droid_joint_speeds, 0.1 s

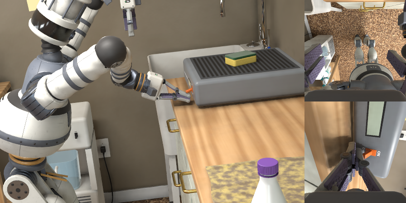R joints 146 23 57 131 -141 -80 31, 494 -81 27, 91 0 -42, 42 0 91, 0. L joints 166 26 80 81 -42 -111 60, 336 122 225, 0 0 -100, 0 -100 0, 120. Torso joints 387. Camera 346 -1713 574, 2 95 -32, 99 -6 -10

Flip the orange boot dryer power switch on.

[0.10, 0.04, 0.05, 0.00, 0.11, 0.05, -0.08, 1.00, -0.01, 0.00, 0.00, -0.01, 0.00, 0.00, 0.00, 0.00, 0.000]
